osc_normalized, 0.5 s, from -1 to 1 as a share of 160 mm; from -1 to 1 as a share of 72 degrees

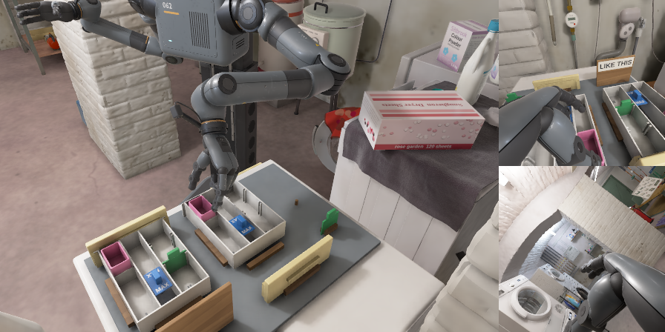R 289 -493 333, 86 50 7, 50 -86 5, 96, tips 17 -13 122, 29 106 124, 6 107 125, -18 107 121. L 580 351 111, 47 -18 -87, -27 -96 5, 49, tips 17 -2 124, 28 -91 125, 6 -44 75, -13 -40 66. Base. Camera 1037 706 646, -69 -37 -62, -47 88 0

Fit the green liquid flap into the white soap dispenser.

[0.000, 0.000, 0.000, 0.000, 0.000, 0.000, -1.00, 0.000, 0.000, 0.000, 0.000, 0.000, 0.000, 0.000, 0.000, 0.000, 0.000, 0.000, 0.000, -0.003, 0.005, 0.011, 0.000, 0.000, 0.000, -0.04, 0.001, 0.010, -0.002, -0.003, -0.009, 0.001, 0.000, -0.003, 0.040, 0.000, 0.000, 0.000, 0.000, 0.000, 0.000]
